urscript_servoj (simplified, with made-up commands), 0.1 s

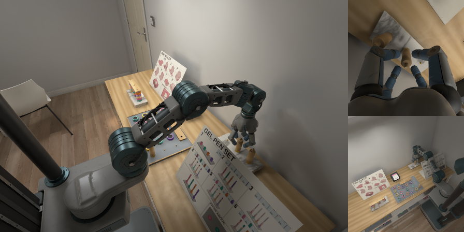R joints -4 7 54 58 0 68 -89, 739 -14 109, 1 0 -100, 7 100 0, 46, tips 0 -32 157, 33 0 157, 0 32 157, -33 0 157. Torso joints 581. Base. Camera 217 -404 757, 31 71 -64, 89 -44 -5
servoj([-0.0740, 0.1229, 0.9338, 1.0063, 0.0050, 1.1937, -1.5574])
rq_move(183)
set_thumb([0.000, -0.032, 0.157])
set_index([0.033, 0.000, 0.157])
set_middle([0.000, 0.032, 0.157])
set_ring([-0.033, 0.000, 0.157])
set_torso([0.581])
set_base([0.000, 0.000, 0.0000])

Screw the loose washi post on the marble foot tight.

servoj([-0.0029, 0.0314, 0.9297, 1.0122, -0.0034, 1.1967, -2.0746])
rq_move(182)
set_thumb([0.000, -0.033, 0.157])
set_base([0.000, 0.000, -0.0001])
